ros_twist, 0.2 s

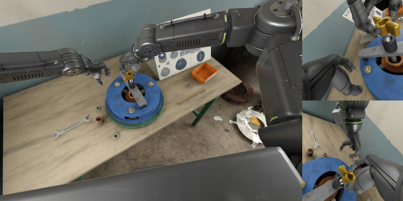R 521 18 1045, 0 0 -100, 63 78 0, 23, tips 13 19 104, 21 55 106, 5 55 105, -9 35 47, -18 35 42. L 561 140 992, 0 0 -100, -90 43 0, 45, tips 12 -10 105, 20 -68 106, 6 -68 106, -8 -34 55, -18 -32 50. Base. Camera 123 -10 1458, 52 -8 -85, -16 -99 0

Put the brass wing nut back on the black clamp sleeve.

right_twist: {linear: {x: 0.006, y: -0.002, z: -0.019}, angular: {x: 0.03, y: -0.04, z: -0.11}}
right_gripper: {position: 0.008}
right_thumb: {thumb_x: 0.000, thumb_y: 0.000, thumb_z: 0.000}
right_index: {index_x: 0.000, index_y: 0.000, index_z: 0.000}
right_middle: {middle_x: 0.000, middle_y: 0.000, middle_z: 0.000}
right_ring: {ring_x: 0.000, ring_y: 0.000, ring_z: 0.000}
right_little: {little_x: 0.000, little_y: 0.000, little_z: 0.000}
left_twist: {linear: {x: 0.000, y: 0.000, z: 0.000}, angular: {x: 0.00, y: 0.00, z: 0.00}}
left_gripper: {position: 0.045}
left_thumb: {thumb_x: 0.000, thumb_y: 0.000, thumb_z: 0.000}
left_index: {index_x: 0.000, index_y: 0.000, index_z: 0.000}
left_middle: {middle_x: 0.000, middle_y: 0.000, middle_z: 0.000}
left_ring: {ring_x: 0.000, ring_y: 0.000, ring_z: 0.000}
left_little: {little_x: 0.000, little_y: 0.000, little_z: 0.000}
cmd_vel: {linear: {x: 0.000, y: 0.000}, angular: {z: 0.00}}
